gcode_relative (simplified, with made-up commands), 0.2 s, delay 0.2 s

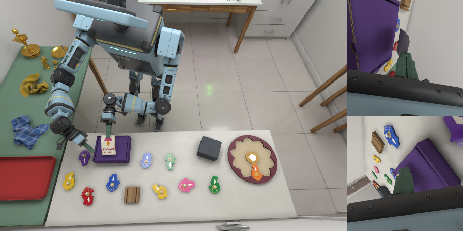R 667 -10 130, 20 64 -74, -22 -71 -67, 0. L 566 41 144, 89 29 -34, 32 11 94, 0. Base. Camera 835 477 1096, -47 -11 -88, -29 96 3

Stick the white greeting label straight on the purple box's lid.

T1 G91 G1 X-7.2 Y19.8 Z-6.2
T2 G91 G1 X0.3 Y1.2 Z-20.1
